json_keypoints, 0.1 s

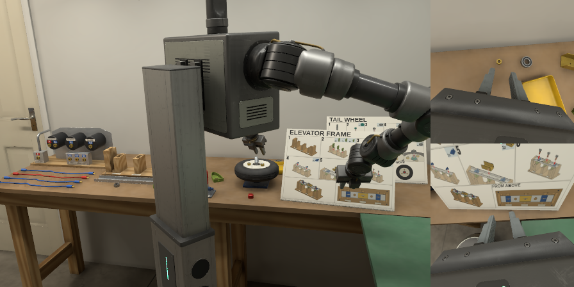R 485 -150 916, 45 54 -71, 77 -64 0, 30. L 617 494 868, 57 23 -79, 37 -93 0, 32. Base. Camera -588 -946 1444, 52 81 -27, 83 -55 -5
{"right": {"points": [430.4, -214.4, 1001.4, 465.5, -133.6, 916.1, 504.1, -166.0, 916.1]}, "left": {"points": [548.4, 466.4, 962.9, 626.4, 469.7, 868.1, 606.9, 518.1, 868.1]}, "base": [0.0, 0.0, 0.000]}

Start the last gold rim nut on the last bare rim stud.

{"right": {"points": [430.3, -214.4, 1001.5, 465.4, -133.6, 916.2, 504.0, -166.0, 916.3]}, "left": {"points": [550.6, 457.7, 954.5, 630.5, 473.2, 862.5, 604.9, 518.7, 862.7]}}
